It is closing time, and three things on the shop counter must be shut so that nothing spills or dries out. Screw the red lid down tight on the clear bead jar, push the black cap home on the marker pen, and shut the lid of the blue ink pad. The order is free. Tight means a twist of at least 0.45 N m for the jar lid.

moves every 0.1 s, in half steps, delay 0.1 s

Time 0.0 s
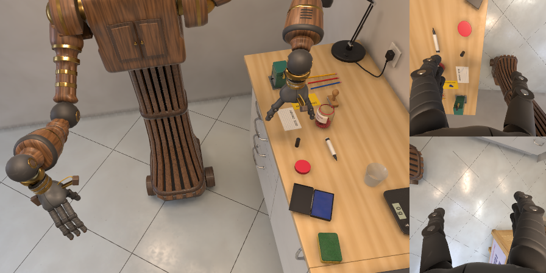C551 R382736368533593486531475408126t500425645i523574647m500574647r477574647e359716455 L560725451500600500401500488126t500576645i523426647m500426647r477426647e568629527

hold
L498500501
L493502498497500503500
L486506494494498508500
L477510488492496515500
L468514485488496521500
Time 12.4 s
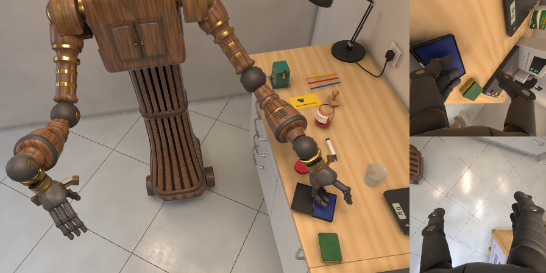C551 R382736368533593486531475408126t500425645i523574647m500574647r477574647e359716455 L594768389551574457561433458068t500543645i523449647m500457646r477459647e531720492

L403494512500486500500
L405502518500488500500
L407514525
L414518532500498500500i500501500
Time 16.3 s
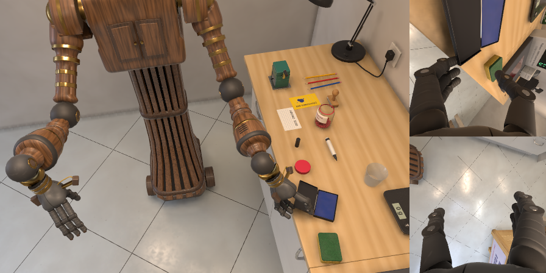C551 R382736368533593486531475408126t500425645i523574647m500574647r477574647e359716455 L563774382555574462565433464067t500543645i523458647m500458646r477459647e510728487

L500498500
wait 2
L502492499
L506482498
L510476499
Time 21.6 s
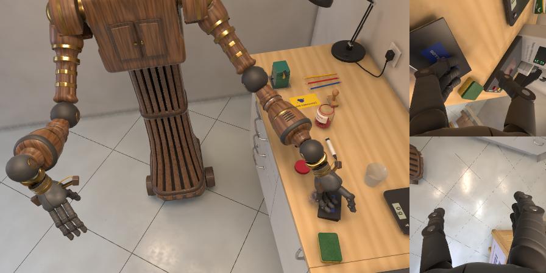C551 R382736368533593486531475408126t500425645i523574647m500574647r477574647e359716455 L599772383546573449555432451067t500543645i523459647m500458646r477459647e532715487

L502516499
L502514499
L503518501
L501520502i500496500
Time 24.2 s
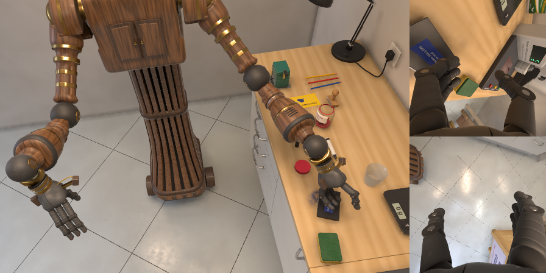C551 R382736368533593486531475408126t500425645i523574647m500574647r477574647e359716455 L600765383545573449554432451066t500543645i523458647m500459647r477459646e533715488

R511512507498504494500t500512500i500488500m500488500r500488500 L497496530506500498500t500513500i500488500m500487500r500487500
R521522512498508488500 L494490554512498498500t500520500i500480500m500480500r500480500
R530530516498512482500t500504501i500500501m500500501r500500501 L493488576520498498500t500517500r500484500
R539544523498516475500t500513502i500495501m500495501r500495501 L491486597529498497500
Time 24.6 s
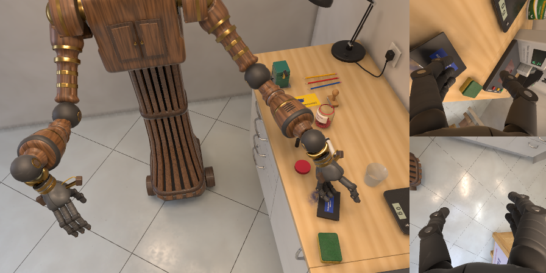C551 R386740369538591483525472407109t500435646i523563647m500563647r477563647e358719457 L599764392547576455554435447094t500556646i523444647m500444647r477444647e535718494

R546552527497518471500t500500499i500497499m500497499r500497499 L491484610535498497500
R551558530496520468500t500500499i500498499m500498499r500498499 L488484615537498497500
R555562529497520465500t500498499 L488484615539498496500
R556564530499520465500t500514501i500494501m500494501r500494501 L488484615541498495500
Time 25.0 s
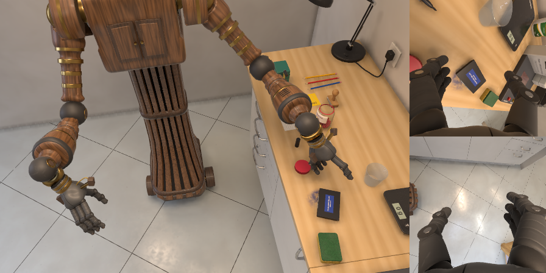C551 R397752375554580475504467406106t500437646i523561647m500561647r477561647e358730469 L597761416549583476553449432106t500562646i523438647m500439647r477439647e541721510

R558564530501518462500t500501499i500499500m500499500r500499500 L490484614541498495500t500501499
R558564530502518461500t500506500i500496500m500496500r500496500 L490486614541498495500
R556564530503516463500t500494498i500502499m500502499r500502499 L488486615542500495500
R556564530503516463500t500495499 L489486617540502494500
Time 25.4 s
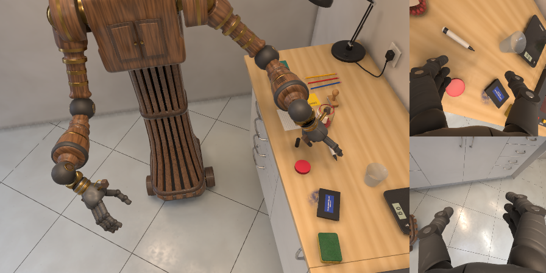C551 R410766381570563467482471406098t500443646i523559647m500559647r477559647e360739484 L594758441553585501552469420107t500563645i523438647m500439647r477439647e547720523

R555564529502514461500 L491486616537502492500
R555562529503512463500 L491488616536504493500
R550558526504512465500 L492490614532504494500
R543548522504508472500 L496496600526502496500
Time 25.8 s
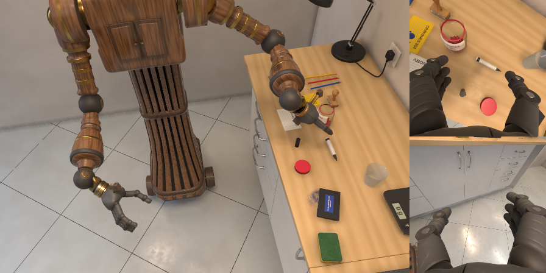C551 R422779387582542461466481408104t500438645i523560647m500560647r477560647e365743494 L592755467558578521548488413107t500563645i523438647m500439647r477439647e555713538

R533538519503506478500 L501500582520498498500
R525526511503504482500 L506504557515494500500
R514518506503502489500 L507506534510494499500
R507506502 L503504516
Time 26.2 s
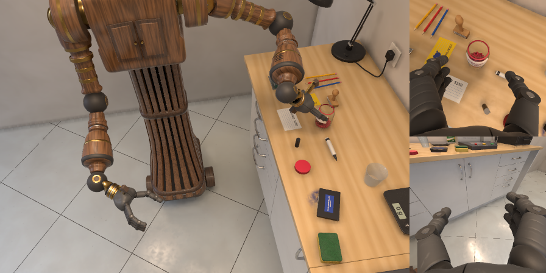C551 R429787391586530458459489409104t500438645i523560647m500560647r477560647e369744497 L592755483560574532549499413107t500563645i523438647m500439647r477439647e562700549

hold
hold
hold
hold
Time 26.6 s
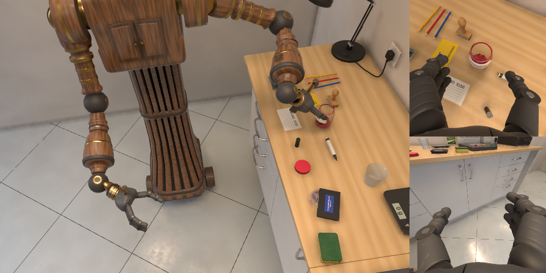C551 R430787391586529458459490409104t500438645i523560647m500560647r477560647e370744496 L592755484560573534549500413107t500563645i523438647m500439647r477439647e563699549

L507506502501498502500t500495500i500504500m500505500r500505500
L516512505501496502500
L528522508500494500500t500495500i500504500m500505500r500505500
L535530512500494500500i500504500m500505500r500505500
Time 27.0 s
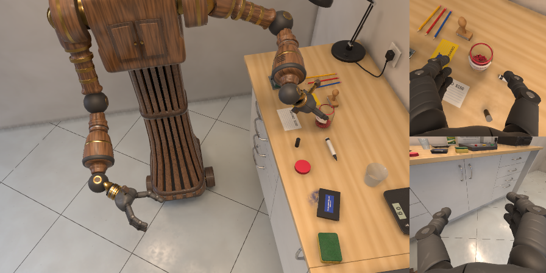C551 R430787391586529458459490409104t500438645i523560647m500560647r477560647e370744496 L595757485558573535551501414100t500560645i523441647m500442647r477442646e562699549

L538536515500494500500t500498500i500504500m500505500r500505500
L537540518t500498500i500504500m500505500r500505500
L534540521t500497500i500504500m500505500r500505500
L529536520t500496500i500504500m500505500r500506500
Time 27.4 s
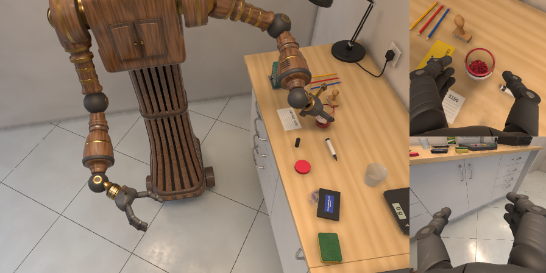C551 R430787391586529458459490409104t500438645i523560647m500560647r477560647e370744496 L603766489557573537554501416092t500558645i523445647m500448647r477448646e561702549

L522528516t500496500i500504500m500505500r500506500
L514518510t500496500i500504500m500505500r500505500
Lt500496500i500504500m500505500r500505500
R500500500 Lt500495500i500504500m500505500r500505500
